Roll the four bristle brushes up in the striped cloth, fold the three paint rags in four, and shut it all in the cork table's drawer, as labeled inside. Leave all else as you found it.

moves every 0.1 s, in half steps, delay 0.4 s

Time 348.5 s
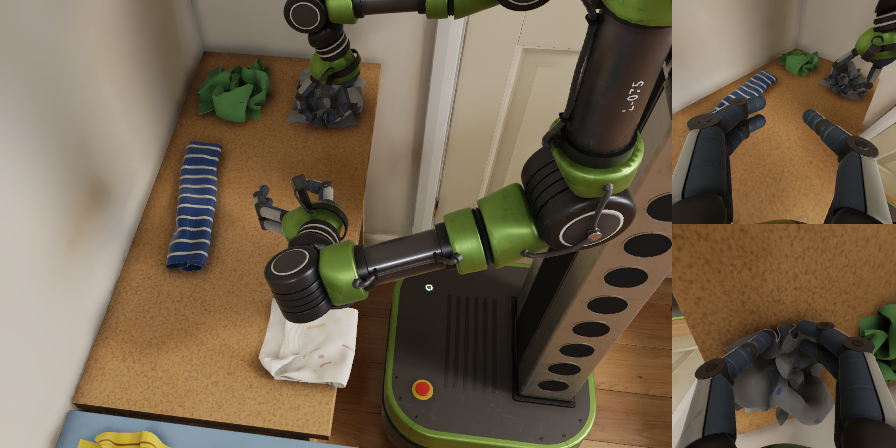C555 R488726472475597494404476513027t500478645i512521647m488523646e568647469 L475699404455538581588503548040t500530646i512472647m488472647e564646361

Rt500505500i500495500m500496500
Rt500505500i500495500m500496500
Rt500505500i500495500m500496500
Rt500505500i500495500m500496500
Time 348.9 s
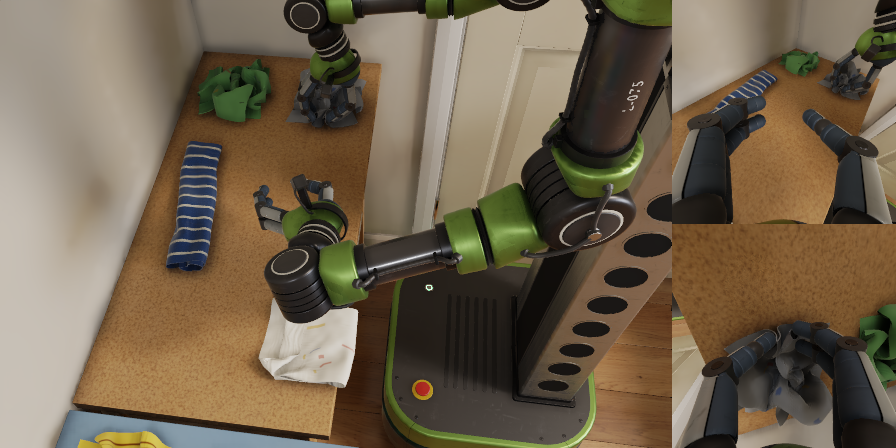C555 R488726472475597494404476513016t500484645i512516647m488518646e568647469 L475699404455538581588503548040t500530646i512472647m488472647e564646361

Rt500505500i500495500m500496500
Rt500505500i500495500m500496500
Rt500505500i500494500m500496500
Rt500505500i500494500m500496500
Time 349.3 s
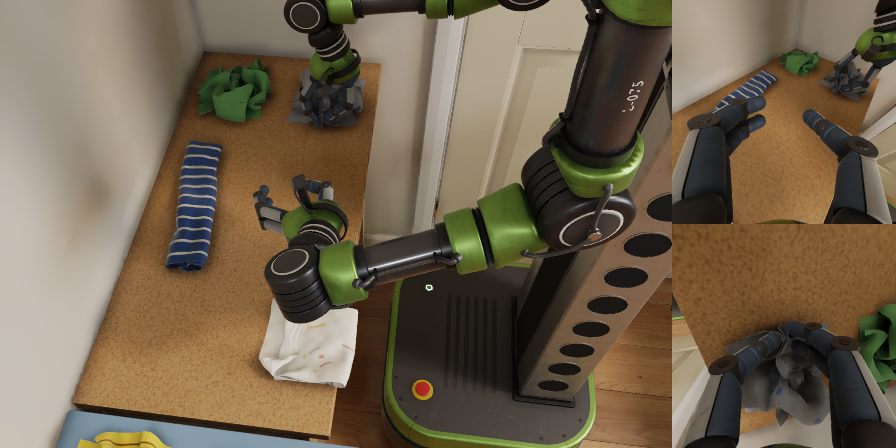C555 R488726472475597494404476513007t500489645i512511647m488514646e568647469 L475699404455538581588503548040t500530646i512472647m488472647e564646361

Rt500506500i500494500m500495500
Rt500504499i500494499m500494500
Rt500502498m500493499
Rt500502498m500492499
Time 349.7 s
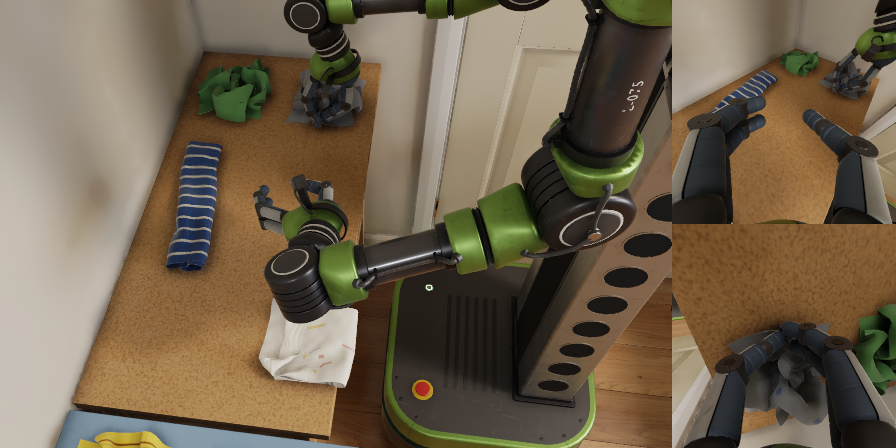C555 R488726472475597494404476513000t500493646i512506647m488512647e568647469 L475699404455538581588503548040t500530646i512472647m488472647e564646361

Rm500491498
hold
Rt500509496i500493497m500493497
Rt500517492i500487494m500488494
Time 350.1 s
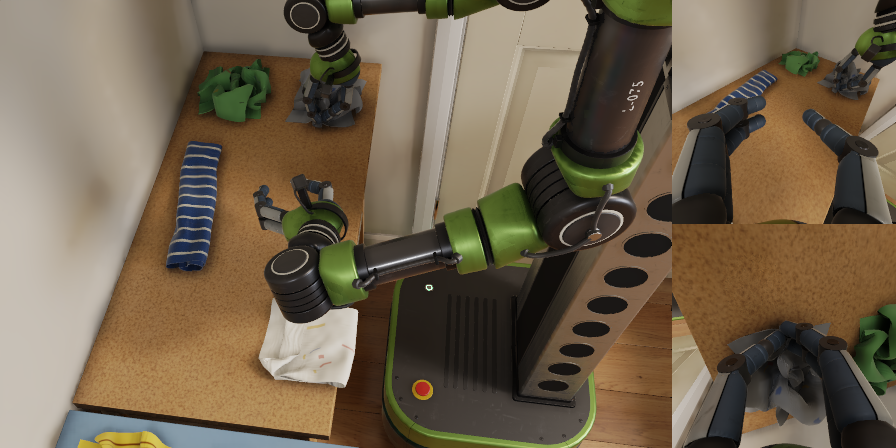C555 R488726472475597494404476513000t500492647i512504648m488509648e568647469 L475699404455538581588503548040t500530646i512472647m488472647e564646361

Rt500524487i500481490m500482490
Rt500525486i500481490m500481490
hold
Rt500522487
hold
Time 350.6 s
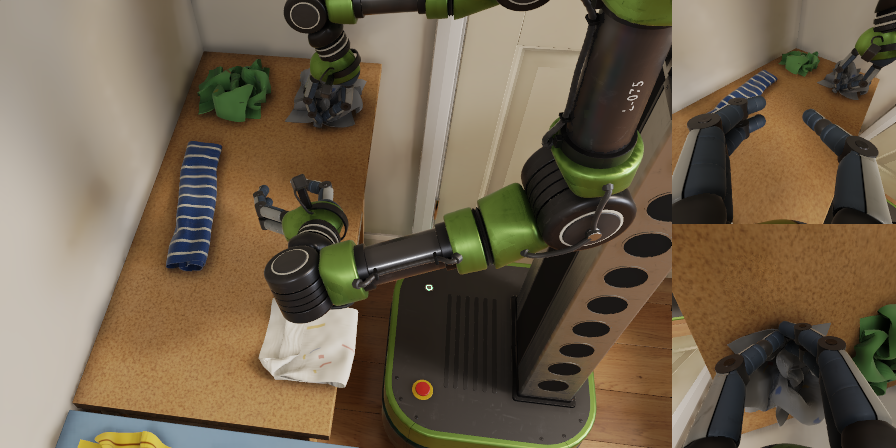C555 R488726472475597494404476513000t500492647i512502648m488507648e568647469 L475699404455538581588503548040t500530646i512472647m488472647e564646361

hold
hold
hold
hold
R501498502
hold
hold
hold
R502498499
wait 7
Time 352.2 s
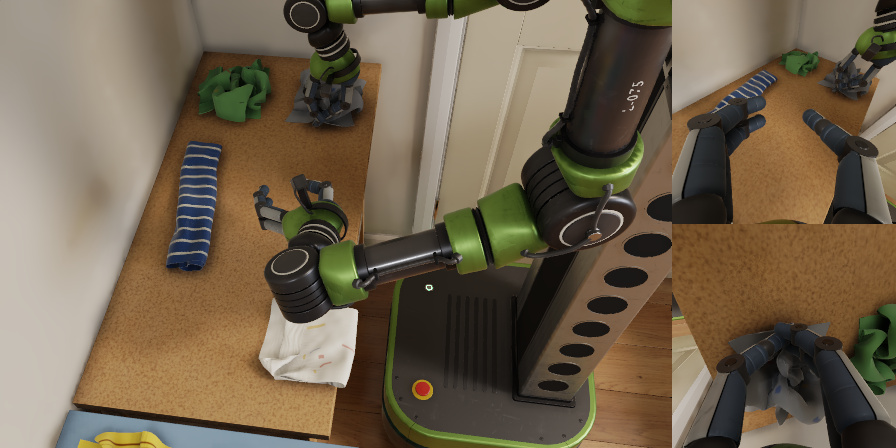C555 R487726472475597494404476513000t500495646i512498646m488507648e568647469 L475699404455538581588503548040t500530646i512472647m488472647e564646361

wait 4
R499486496501500504500
R496472491500500510500
R492450481500500517500
R488434476499498523500
R485424472499498526500
R484420470499498526500
R480420468499498526500
R479422463499498523500
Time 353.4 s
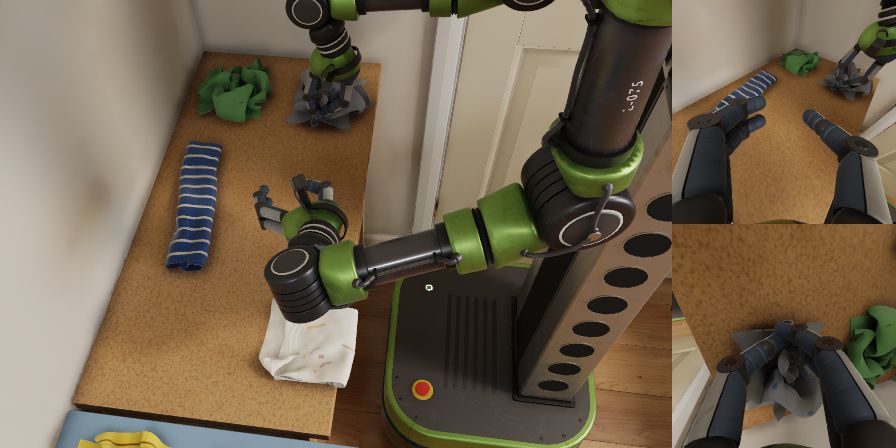C555 R486721470470595494405471513000t500495646i512498646m488507648e572647468 L475699404455538581588503547040t500530646i512472647m488472647e564646361

R474426457499498523500
R472430454499500520500
R469434449501500519500
R467436447502500516500
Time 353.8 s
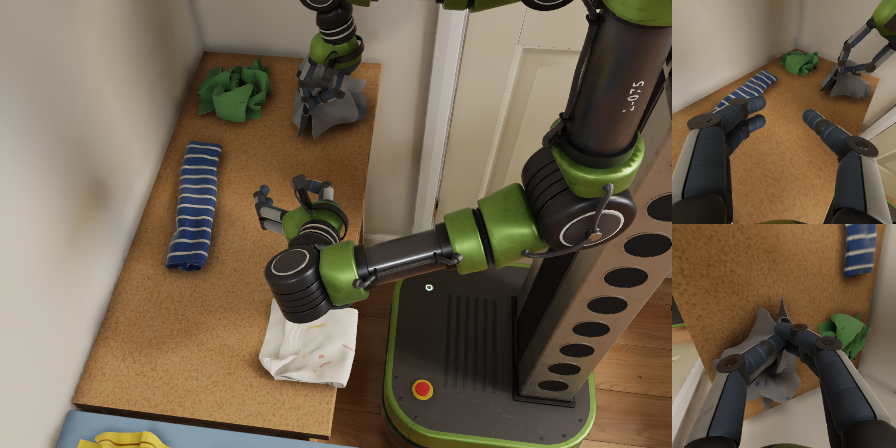C555 R483710466458591493410459512000t500495645i512498646m488507648e577647468 L475699404455538581588503547040t500530646i512472647m488472647e564646361

R466438445502500516500
R466438445502500516500
R466438445502500516500
R467438447502500516500
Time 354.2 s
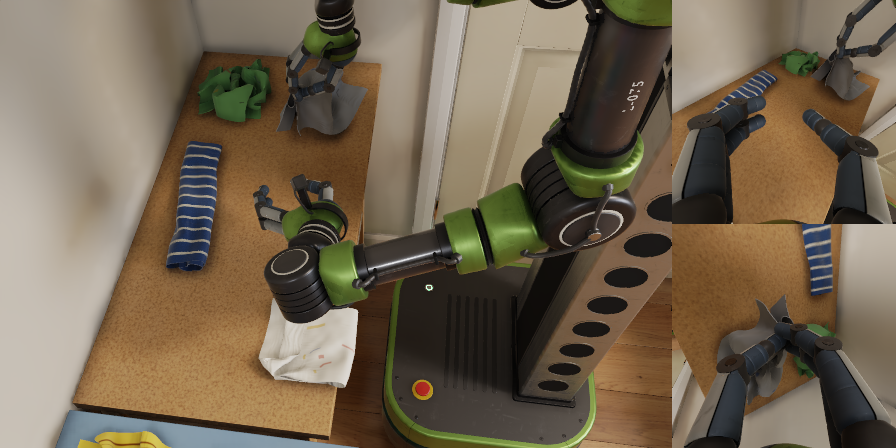C555 R478698459448585493415449512000t500495645i512498646m488507648e579647469 L475699404455538581588503548040t500530646i512472647m488472647e564646361

R472448454502500513500
R479458463501500512500
R487474478
hold
